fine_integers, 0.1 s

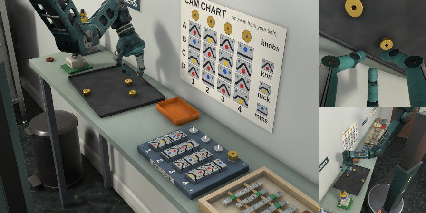R 269 423 63, 10 22 -97, -62 78 11, 31, tips 0 -24 153, 21 12 152, -21 12 152. Base. Camera 462 -976 729, -7 86 -50, 100 7 -1
26909,42270,6340,-9551,28014,2662,3131,0,-2373,15266,2102,1214,15211,-2067,1193,15227,0,0,0

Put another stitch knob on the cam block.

24655,42619,4991,-12746,28132,781,3110,0,-2371,15270,2067,1251,15216,-2033,1231,15231,0,0,-4
